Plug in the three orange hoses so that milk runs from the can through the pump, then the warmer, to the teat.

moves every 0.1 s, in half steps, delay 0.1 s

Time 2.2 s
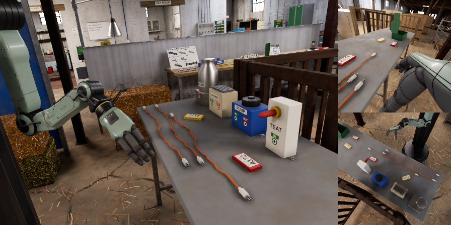C520 R470590419544589516539497408115t519487648i527625649m505626650r484626645e354574461

hold
B503500502
B512500507
B525500514
B536501520
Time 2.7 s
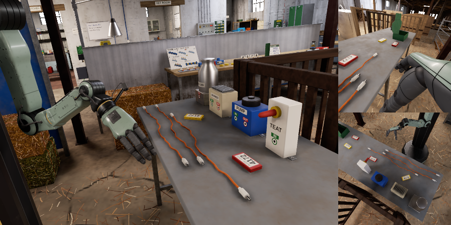C520 R475589423544588517541497409115t519487648i527625649m505626650r484626645e358574464

R509504506 B545501525
B551501528
B554501530
B554502531
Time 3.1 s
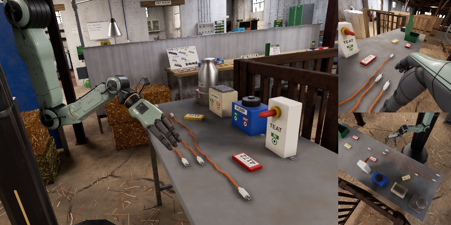C520 R497590445542589521549497413115t519487648i527625649m505626650r484626645e377574475

B552502529
B547501525
B539501520
B529501516
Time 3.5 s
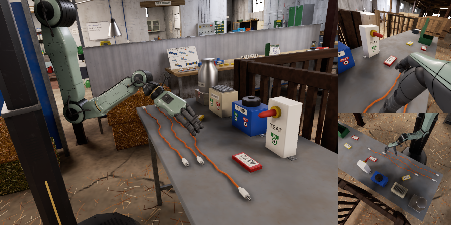C520 R517590467540589524556497417115t519487648i527625649m505626650r484626645e394574487

B517500509
hold
hold
R496498495
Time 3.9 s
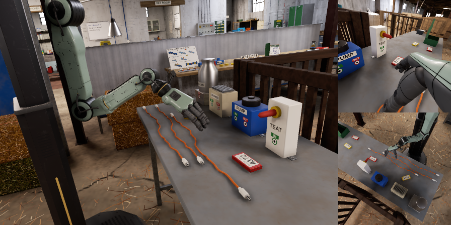C520 R520590471539589524557497418115t519487648i527625649m505626650r484626645e397574490

hold
hold
hold
hold
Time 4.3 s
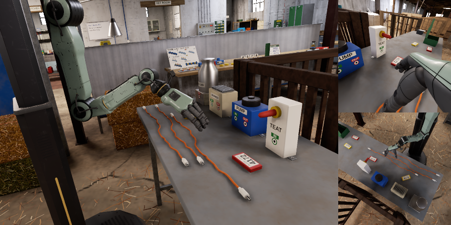C520 R520590471539589524557497418115t519487648i527625649m505626650r484626645e397574490

hold
R500502500
R502514501e500514500
R500530500e500532500
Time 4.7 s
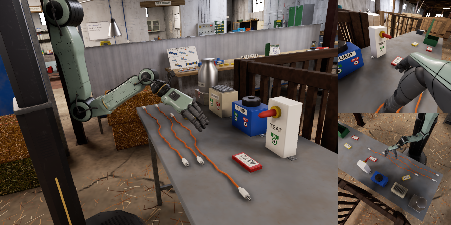C520 R520591471539589525557497418115t519487648i527625649m505626650r484626645e397575490

R498542499e500542500
R500546500e497542501
R500546500e497540501
R500538500e500540500
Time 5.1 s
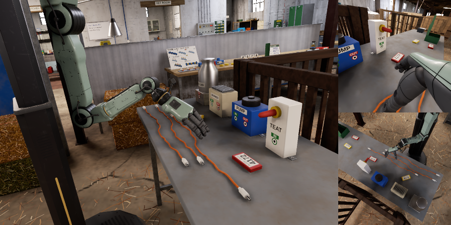C520 R520601471539589525557497418115t519487648i527625649m505626650r484626645e397585490

R500524500e503534499
hold
hold
hold
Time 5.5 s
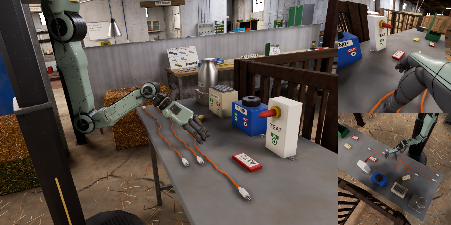C520 R520604471540589525557497418115t519487648i527625649m505626650r484626645e397589490

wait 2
Rm500499500
Ri498500500m500486501r500492501
Ri495500500m500449485r500462497
Ri493500499m502433456r502429468
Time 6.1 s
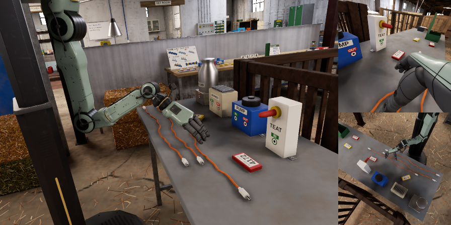C520 R520604471539589525557497418114t519487648i526625649m505616650r484620646e397589490

Rm503449447r502437444
Rm502479462r504467442
Rr501493466
Rm500498492
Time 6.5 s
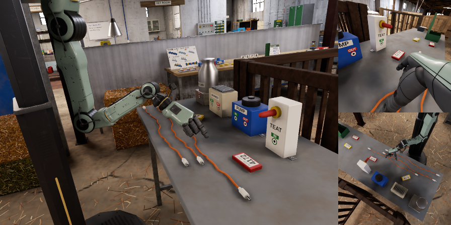C520 R520604471539589525557497418083t520487647i520625648m508553596r486549587e397589490

Rm500500494
Rt500501500i500493502
R502498494496498495500t500504501i500489502
R504496483489494491500t500507501i500487501
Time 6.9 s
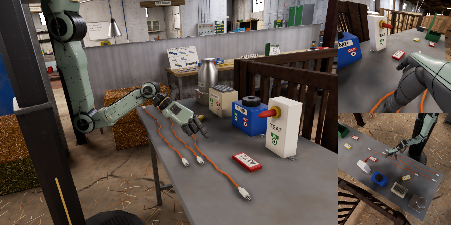C520 R520604471540588524557497418080t520488648i520621649m508552589r486548580e397589490

R507496471481492485500t500509501i500489500
R510494462474490481500t500511500i500490500
R512492455470488481500t500511500i500490498
R513492454469488482500t500511500i500489492
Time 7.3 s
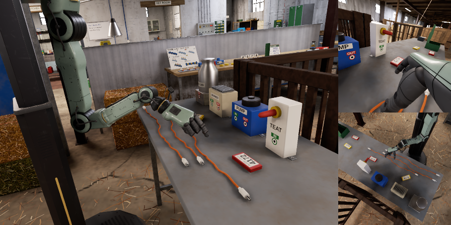C520 R522603463549586513562477425060t520500649i520606650m508552589r486548580e392588491

R513492454468488484500t500509499i501490486
R513490454465488487500t500510494i502491483
R513492454465490492500t501511487i502492489
R512490451463490495500t502511482i501491495
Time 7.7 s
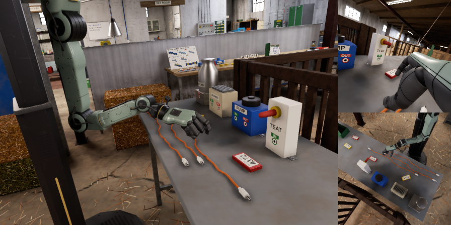C520 R525601452557582497565453440039t520514645i522590633m508552589r486548580e391588492

R513490449463490498500t502509486i501491499
R515490450464490501500t501508493i501496500
R515490450463492502500t500509498i500497500
R516490449462492507500t499502501i500496499r500500499
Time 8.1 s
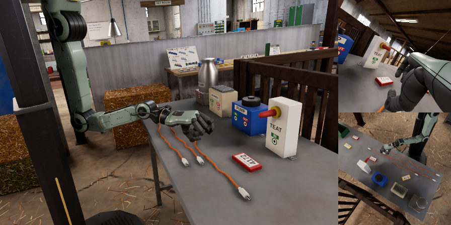C520 R529598440558579479569439461022t522526629i523582631m508552589r486548580e395589491

R516490449465492511500t499495501i500499500
R516492449466490512500t500496499
R517492447467490515500t501502498
R517494444468490517500t501506499
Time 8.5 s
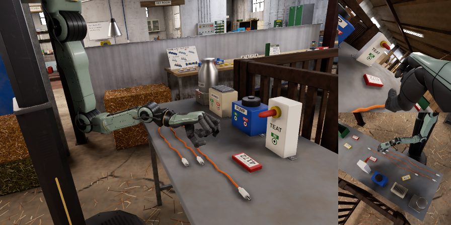C520 R532596428554575462576437483023t522525629i523581630m508552589r486548579e402589488

R517496444468490520500
R517500447470490521500t500503499i500496499
R518500445470488521500t501510496i502488495m500500497r500500497
R518504445472486522500t500501500i500501500m500500501r500500501
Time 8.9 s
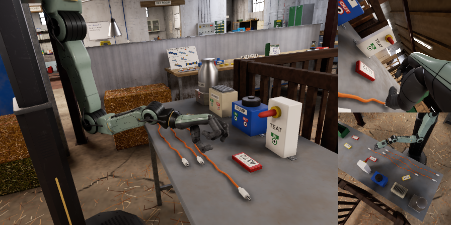C520 R536596415547572449585448504015t522531628i523579630m508552589r486548579e412588481

R518508445473486523500m500500501r500500501
R518510445474486526500
R517514447476486527500
R517516447478486527500
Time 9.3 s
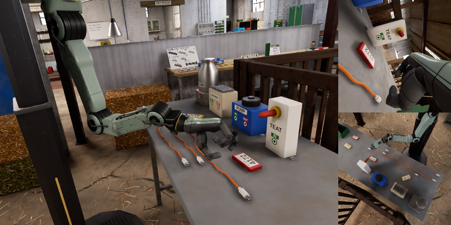C520 R540597403540568439592467523016t522532628i523581630m508552589r486548580e422585473

R518518450478486527500
R517518454479486525500
R512516463485490519500
R507510474490494512500
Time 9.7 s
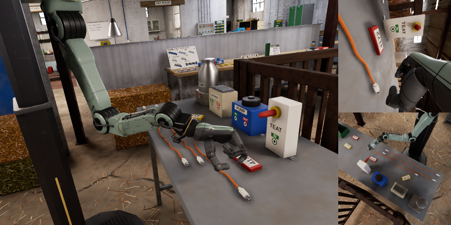C520 R543601391534565432593490536016t522532628i523581630m508552589r486548580e430581466

R504504490496496507500
R501500498
hold
hold
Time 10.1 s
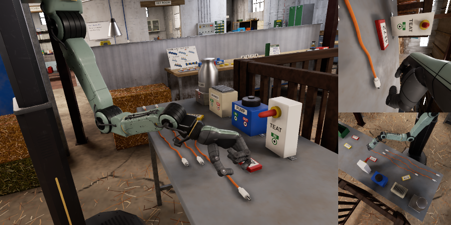C520 R544602389533564431592495539016t522532628i523581630m508552589r486548580e431580465

R504516493500506500500
R510534488498512499500
R514552483498514499500
R515560481500514500500
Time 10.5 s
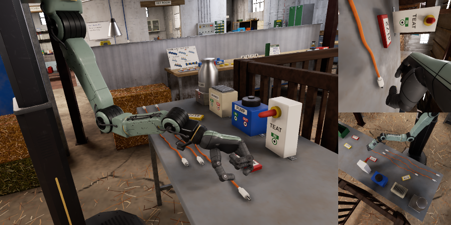C520 R546609386528564428595495532016t522532628i523581630m508552589r486548580e433580465

R509554487500510500500
R503542495
R500528500
R499516502
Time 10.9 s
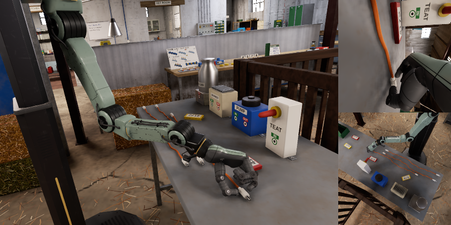C520 R547619384524564427596495527016t522532628i523581630m508552589r486548580e434579464

hold
Rt501500501
hold
Rt502500501
Rt502501501i500498500
Rt501504500i500495500
hold
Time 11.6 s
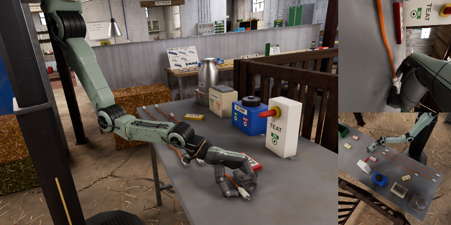C520 R547619384524564427596495528015t521532628i523580630m508552589r486548580e434579464

Rt501504500i500495500
Ri501495500
R500502500
Rt501502500i501495500
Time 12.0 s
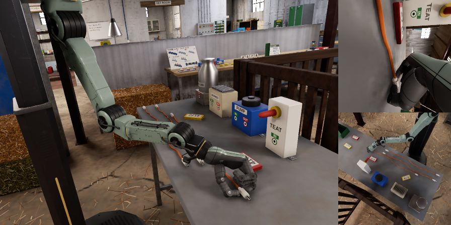C520 R547619384525564427596495528008t521537628i524575631m508552589r486548580e434579464

Rt501503500i501495500
Ri501495500
Rt501502499i501496498
Rt502512494i502487492m500500497r500500497
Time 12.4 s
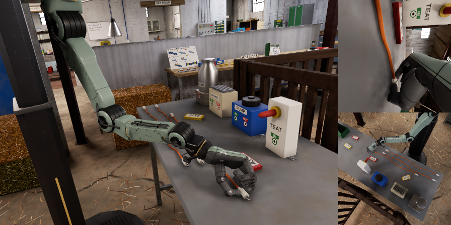C520 R547619384525564427596494528005t522538629i525572631m508552589r486548580e434579464

Rt503521488i504479486m500500496
Rt503524487i504477485r500500496
Rt503525487i505476485m500500496r500500496
Rt504525486m500500496
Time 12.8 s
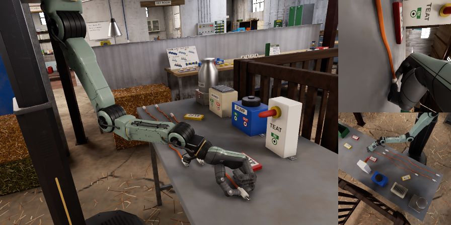C520 R547619384525564427596494528003t522539628i525571630m508552585r486548576e434579464

Ri504475484r500501497
Rm501500496r500501497
hold
Rm500500496r500501497
